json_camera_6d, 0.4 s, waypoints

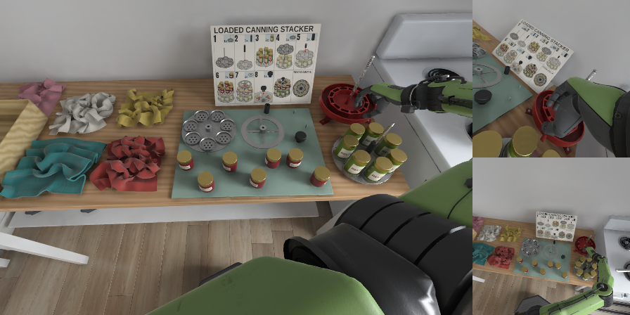R 432 -165 739, -17 40 90, -33 -89 33, 33, tips 15 23 124, 23 71 125, 6 71 125, -10 40 66. Base. Head -25 57. Camera 678, 0 -54 -84
{"arm": {"position": [0.432, -0.165, 0.739], "rotation": [-0.928, 0.242, -0.283, -0.331, -0.885, 0.327], "gripper": 0.033, "thumb": [0.015, 0.023, 0.124], "index": [0.023, 0.071, 0.125], "middle": [0.006, 0.071, 0.125], "ring": [-0.010, 0.040, 0.066]}, "base": [0.000, 0.000, 0.000], "head": [-0.437, 0.996]}

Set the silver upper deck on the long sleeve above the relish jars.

{"arm": {"position": [0.405, -0.119, 0.732], "rotation": [-0.866, 0.254, -0.431, -0.438, -0.801, 0.407], "gripper": 0.033, "thumb": [0.015, 0.022, 0.124], "index": [0.023, 0.070, 0.125], "middle": [0.006, 0.071, 0.125], "ring": [-0.010, 0.040, 0.066]}, "base": [0.000, 0.000, 0.000], "head": [-0.436, 0.996]}
